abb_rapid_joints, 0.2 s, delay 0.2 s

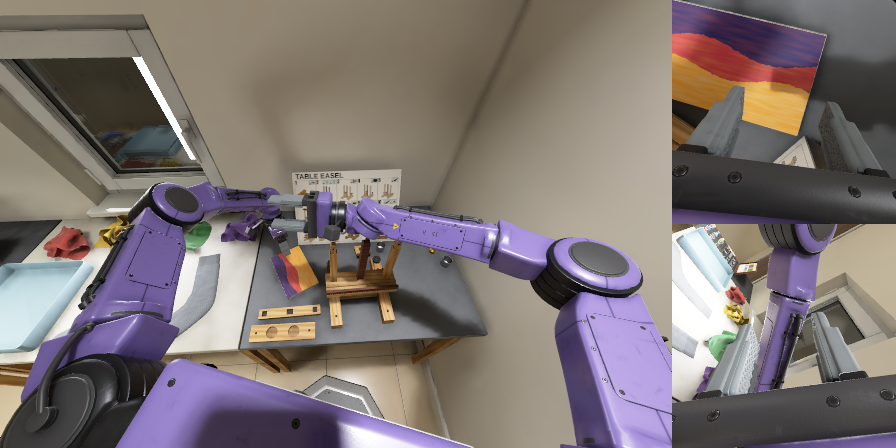R joints 90 15 79 92 35 -29 -6, 426 226 423, -16 99 1, 28 3 96, 50. L joints 94 32 33 59 -20 -67 -27, 554 331 72, -17 -15 -97, 71 66 -23, 70. Torso joints 817. Base. Camera 125 18 788, 63 15 -77, 23 -97 0
T_ROB_R: MoveAbsJ [90.3,14.9,78.6,92.2,34.7,-28.6,-6.3], vmax, fine, tool0;
T_ROB_R: g_MoveTo 50.2;
T_ROB_L: MoveAbsJ [93.9,31.7,33.3,58.7,-20.1,-66.7,-26.8], vmax, fine, tool0;
T_ROB_L: g_MoveTo 69.7;
Set_torso [816.6];
Set_base [0.0,0.0,0.0];

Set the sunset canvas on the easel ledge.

T_ROB_R: MoveAbsJ [72.0,6.8,86.1,96.0,14.4,21.0,-37.3], vmax, fine, tool0;
